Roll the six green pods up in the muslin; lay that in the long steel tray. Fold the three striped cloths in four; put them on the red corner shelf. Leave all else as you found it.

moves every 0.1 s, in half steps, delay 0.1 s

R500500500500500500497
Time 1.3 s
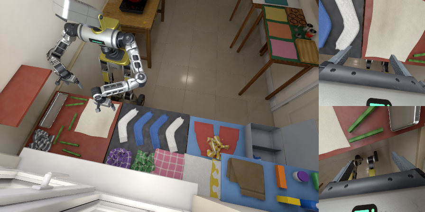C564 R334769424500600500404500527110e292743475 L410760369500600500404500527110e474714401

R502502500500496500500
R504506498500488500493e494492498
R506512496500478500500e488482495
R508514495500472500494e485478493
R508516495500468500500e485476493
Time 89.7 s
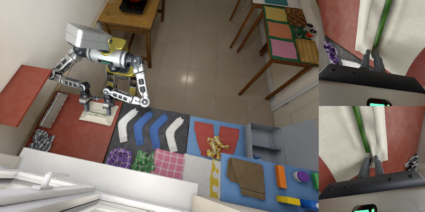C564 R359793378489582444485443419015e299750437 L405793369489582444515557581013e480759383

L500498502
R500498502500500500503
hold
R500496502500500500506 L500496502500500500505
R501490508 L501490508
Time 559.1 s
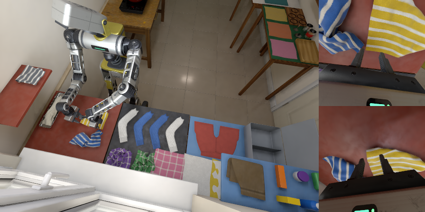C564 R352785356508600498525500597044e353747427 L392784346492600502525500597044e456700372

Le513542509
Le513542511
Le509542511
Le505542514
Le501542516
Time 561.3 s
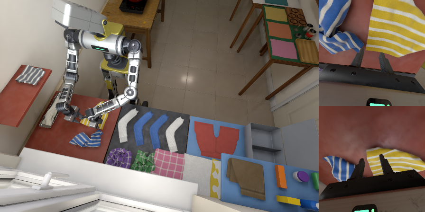C564 R352784356508600498525500597044e339744427 L392784346492600502525500597044e460717377

R500518504500502500497 L502518504500500500497
R500526506 L502528504
R501532508 L502532504
R501534508 L502534506500502500500
R501532508 L503532508
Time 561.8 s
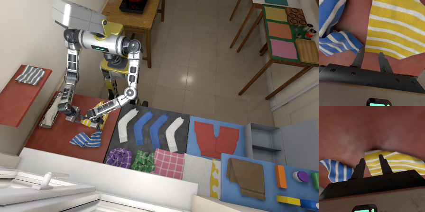C564 R352790357508600498526500597041e339746429 L392790347492600502525500597041e459720378

R500526506 L500526506
R500518504 L500518504500500500497
R500510502500502500497
L500502500
R500500500500500500490
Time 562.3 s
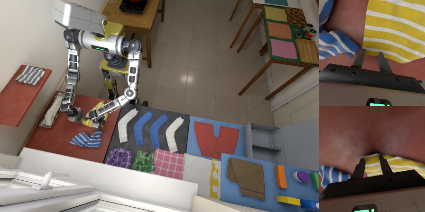C564 R353796359508600498526500597040e340747431 L393796348492600503526500597038e459723379

L500500500
R500500500500500500510
hold
hold
hold
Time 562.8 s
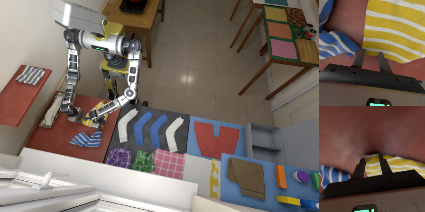C564 R353796359508600498526500596040e340747431 L393796348492600503526500597038e459723379

R500508500 L500508500
R500518500 L500512500
R500518500
R500512500
R500512502 L500502498
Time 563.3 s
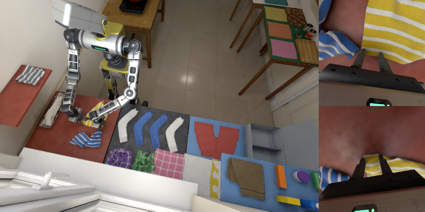C564 R353798358508600498526500597039e340747431 L393797348492600502526500597038e458723380

R500510502502500500493 L500504498500500500497
L500506500
L500504500500500500505
R500510502500500498504 L500504500500500500490
hold
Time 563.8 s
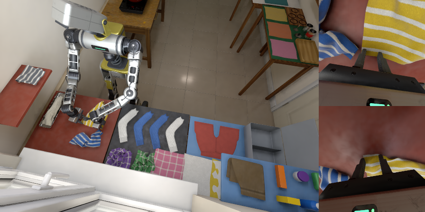C564 R353798358508600497526501597039e340747431 L393798348492600502526500597025e458724380

R500508504502500500510 L500504500500500500510
hold
R500510502502500500490
L500506500
hold
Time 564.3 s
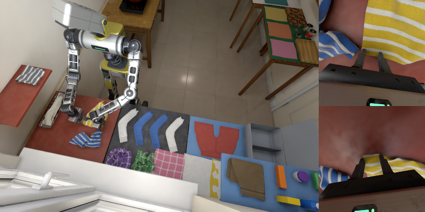C564 R353798358508600497526501597034e340748432 L393798348491600502526501597035e458724380

hold
hold
hold
hold
L500504500
hold
L500506500
hold
hold
hold
R500512504
hold
hold
R500510504
hold
hold
hold
hold
R500512504
hold
hold
R500510504
hold
hold
R500512502
hold
R500510504
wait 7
R500512504
hold
hold
R500510504
hold
hold
R500510504502500498495 L500506500502500500493
hold
R500512502 L500504500500500500490
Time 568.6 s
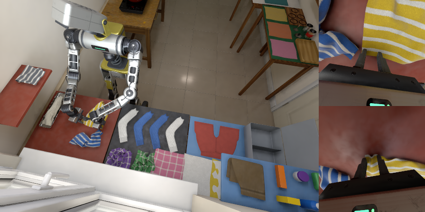C564 R353798358508600497526501597030e340748432 L393798348492600502526500597028e458724380

L500506500
R500510504 L500506500500500500509
hold
hold
L502506500
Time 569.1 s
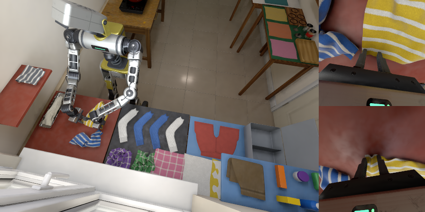C564 R353798358509600497526501597029e340748432 L392798348491600502526501597030e458724380

R500510502502500500495 L502506500502500500494
hold
hold
L500508500
R500510504502500500496 L500508500500500500496
hold
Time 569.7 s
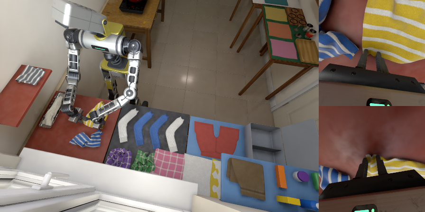C564 R353798358508600497526501597025e340748432 L392798348491600502526500597024e458724380

R500512504504500500494 L502506502500500500495
hold
R500510504502500500495 L502508500502500500496
hold
R500510504502500500494 L500508500502498498497
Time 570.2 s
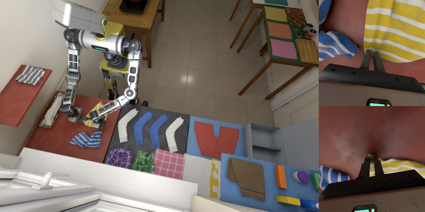C564 R353798358508600497526501597014e340748431 L392798348491600502526501596012e458724380

hold
R498512502 L502506502500500500497
hold
R500510502502500500495 L502508500
hold
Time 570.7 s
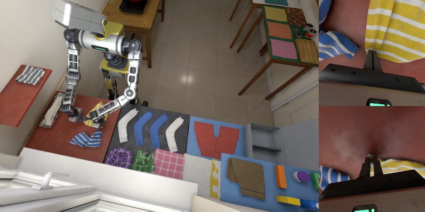C564 R353798358508600497526501597011e340748431 L392798348491600502526501597002e458724380

hold
hold
L502506500
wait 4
L502508500
hold
hold
hold
L502506500
hold
hold
L502508500
R498510502
hold
L502506500
hold
hold
L502508500
hold
L502506500
hold
hold
L502508500
hold
hold
L502506500
R498512502
hold
R498510502 L502508500
hold
hold
hold
L502506500
hold
hold
L502508500
hold
hold
L502506500
R498512502
hold
R498510502 L502508500
hold
hold
hold
L502506500
hold
hold
R500496502496502500500 L502492500496500500500
R500478502492502503500 L502474500490500501500
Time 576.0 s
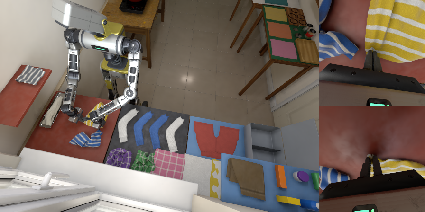C564 R353798359508600497526501597008e340748431 L393798348491600502526501597001e458724380

R500456502486500503500 L502452500486500503500
R500440502482498503500 L502438502482498505495
R500436500480500505500 L502434502480498505500
R500436498480500505500 L502436500480500503500
R500434494478500506500 L502434494478500506500
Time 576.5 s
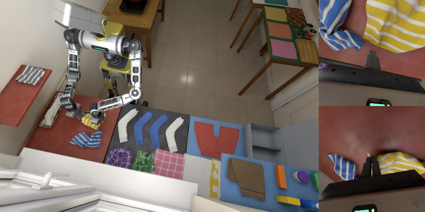C564 R353784359504598482525517595005e338750437 L393783348487598486525517595000e468720378

R499434488474498506500 L499434490476498506500
R499436482473498508500e486498507 L499436484472498506500
R498436478471498508500e486496503 L499436480470498506500
R498434474468498506500e488496501 L498436478471498508500
R498434474470498506500 L498436478471498508500
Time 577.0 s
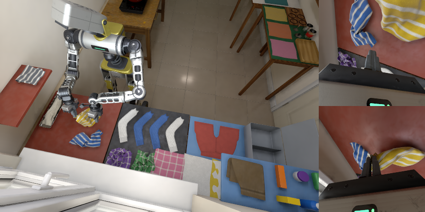C564 R352765355499590457522543588005e335750439 L393764344482590461522542588000e474713375

R498434474471498508500 L498434478468498506500e510474493
R498438474471498508500 L498436478470498506500
R499450480474498506500 L499450482476498506500
R499466486482498503500 L499466488484498503500
R500482494 L500482494492500503500
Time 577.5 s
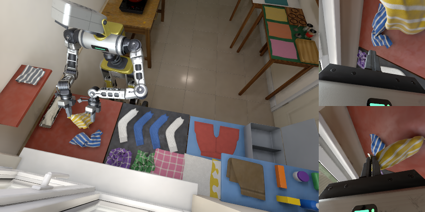C564 R352749348494576435517565574005e333749439 L393748339478576439517565574000e477708374

R500494498
L500502500500500500500
hold
hold
hold
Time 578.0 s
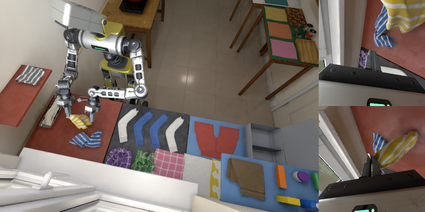C564 R352747348494575434517566573005e333749438 L393747338477575437516566573000e477707374

hold
hold
hold
hold
hold
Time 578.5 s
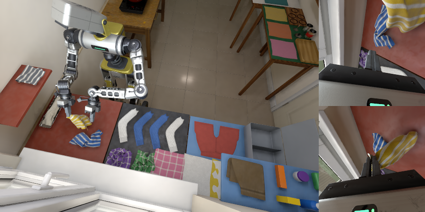C564 R352748348494575434517566573005e333749438 L393747338477575437516566573000e477707374

hold
hold
hold
hold
hold
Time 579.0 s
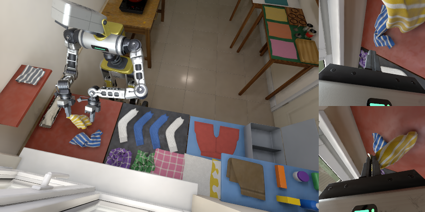C564 R352748348494575434517566573005e333749438 L393747339477575437516566573000e477707374

hold
hold
hold
hold
hold
hold
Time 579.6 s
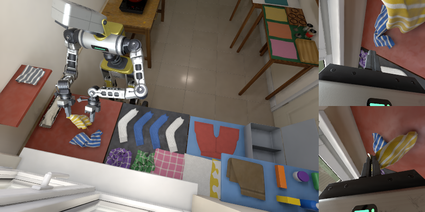C564 R352748348494575434517566573005e333749438 L393747339477575437516566573000e477707374

hold
hold
hold
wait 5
R496484498494502502500 L514498499500498498510
R490468499490502505500 L528496500498498498513
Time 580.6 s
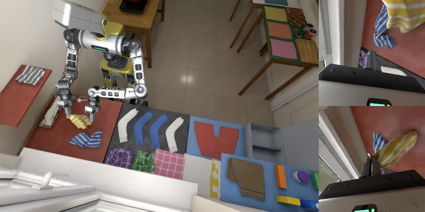C564 R352748348494575434517566573005e333749438 L393747338477575437516566573000e477707374

R484452499486504507500 L542492499498498498500
R480442499482506507500 L552492498500496498509
R482450501483506509500e484494499 L558492498500494498500
R488470507487504511500 L562494499500496498507
R499504514493500511500 L564496499500498498500
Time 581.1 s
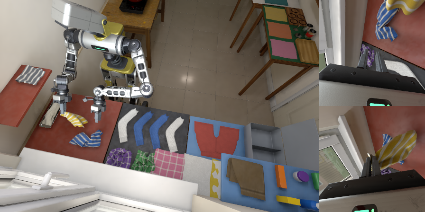C564 R348735348487565425515576563005e331747438 L405745338481574436515567573022e487706376

R510534521499498508500 L562502499500500498504
R520550523503496508500 L552506502502500498500
R530552522505494510500 L542508503504500500503e537488517
R534552522505492510500 L534510503506500500500
R536550521505492508500 L532510504506500498503
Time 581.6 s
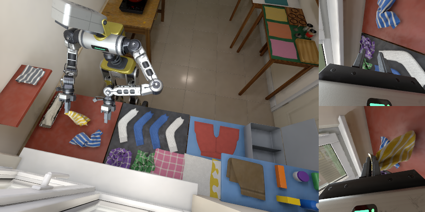C564 R351743353483562424506578562005e330751445 L420746339482575437515566574036e502704381

R536548521507492508500e505510520 L531512506506500498500
R538548521507492508500e503508518 L531512506506500498504
R538550521507492508500 L531512506506500498500
R538550521507490508500 L531512508506500500500
R540548521507490508500 L531514508506498500500
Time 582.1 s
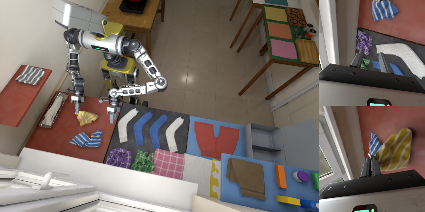C564 R362757359484565426496575566005e332754452 L429749340484579441517561577043e509703386

R540544521507490508500 L531514506506498498503
R542544521508490505500 L527514506506500498500
R544544523508488505500 L525514506508502497500
R546542525508488505500e510504505 L525514506508500497500
R546540523509488507500 L523514506508500497503
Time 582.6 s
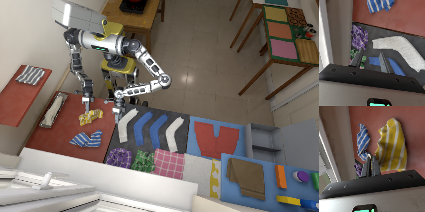C564 R373770365487569429484569570005e337757456 L437753342485583446518556581046e514702390

R546540523511488507500 L521514507508500497500
R546542525510488505500 L521514507508500497500
R546540525510488505500 L521514507508500499500
R548540523508488505500 L520514505508500499500
R550536522508488505500 L518516505508500497500
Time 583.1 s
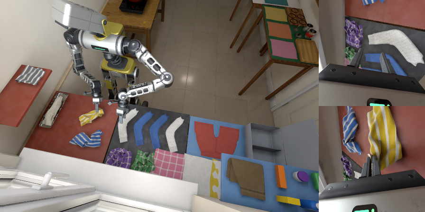C564 R386781372490575434471561574005e342758457 L443757344487587452518549585049e518701393

R550532524509486507500e520504495 L516516505508500497500
R552530526509486507500e521502492 L516514505508500497500
R554526526509486507500 L516514505508500497500
R554526526509486507500 L514514505508500497500
R552526524509486507500 L512514505508500497500
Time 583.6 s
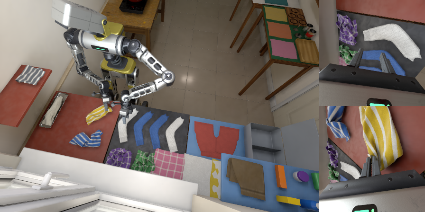C564 R400790379493579439458553574005e349759456 L447761345489590459520543588049e520701395

R542520519506490506500 L508512503506500498500
R529512512504494504500 L506508502504500498500
R513508507502496502500 L502504500504500500500
R504504504
hold
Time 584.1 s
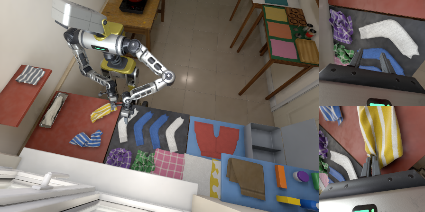C564 R410794383494582442449547572005e355760456 L450764346490593464520537591049e520701395

L500498500
hold
hold
R492490495 L500502500498496502500
R483476491498502498500 L498502498498492506503
R477460486496504498500e483496489 L498502498499488512500
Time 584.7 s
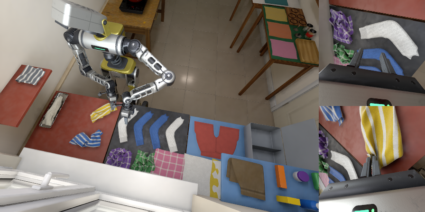C564 R409793382494581442449548572005e355760456 L449764346490592463518538591050e520701395

R473448482494506498500e483496485 L498502498499484514500
R468444478494506498500e485496485 L496504498499482514500
R468446480494506498500e487496487 L494504498497482514500
R468444480494506498500e489494485 L496502500497484514500
R468444480494504498500 L496502500499484516500
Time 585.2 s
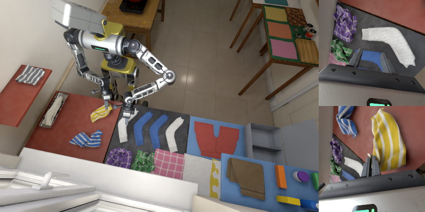C564 R401779377493578438454553572005e350759453 L448764345484590460498541591052e522702397

R470446480492504499500 L496504500501486516500
R470446480492506501500 L494506502503486518500
R470444480490506499500 L494504502503488520500
R471444482490506499500e487492481 L494502502505490520500
R469444482490506499500 L494504502505490520500
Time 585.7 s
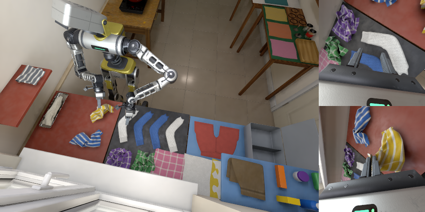C564 R393763372491573433458559569005e348757449 L447765346474587459480537591052e524702400

R470444480490504499500 L492504503505490520500
R470444480490504499500 L492504505507490520500
R469444482490506499500 L492504505507490520500
R468444480490506499500e488488477 L494504504505488520500
R470444480490506497500e488486475 L494504502505488520503
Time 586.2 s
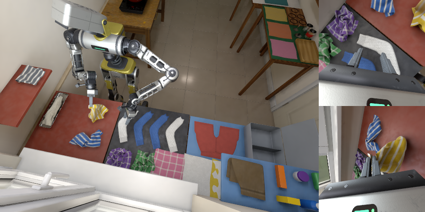C564 R384747367489567426462566565005e345755443 L445766347462584461465526590052e526702403

R473442482490506497500e492486475 L492504503506490522500
R473442486490504499500e494486474 L492504505508490521500
R477442490488502497500e494486478 L490506507514492523500
R479440492488502497500 L489508509518492525500
R479440492490504497500 L488506507520492525500
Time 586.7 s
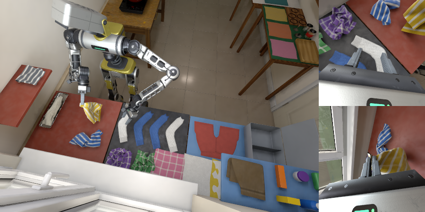C564 R377731363488559420467573559005e343751436 L443768348448578464452508587055e528702406

R481440493490502495500 L488506507520494525500
R482440495488502495500 L488506507520494527500
R484442495488502495500e496482474 L488506507520492525500
R488454497492502497500 L492504505515494519500
R490470499494502498500 L494502502511496513500
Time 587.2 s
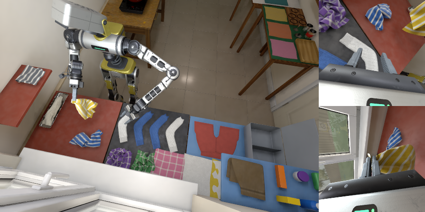C564 R372715361488551415471580552005e343747429 L440769350433569474447480583055e528704407

R494484498 L496502502507498508500
hold
L500500500
hold
hold
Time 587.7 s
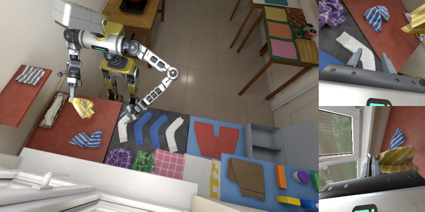C564 R371712361488549414472582551005e343745427 L439770350430567476447474581055e528705407

hold
hold
hold
hold
hold
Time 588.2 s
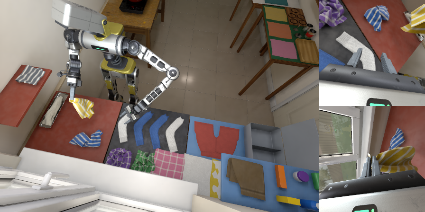C564 R371712361488549414472582551005e343745427 L439770350430567476447475581055e528705407

hold
hold
hold
hold
hold
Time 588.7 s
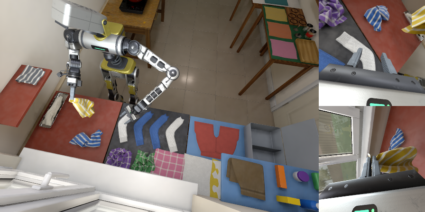C564 R371712361488549414472582551005e343745427 L439770350430567476447475581055e528705407

hold
hold
hold
hold
hold
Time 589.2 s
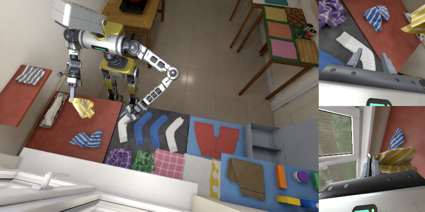C564 R371712361488549414472582551005e343745427 L439770350430567476447475581055e528705407

hold
hold
hold
hold
hold
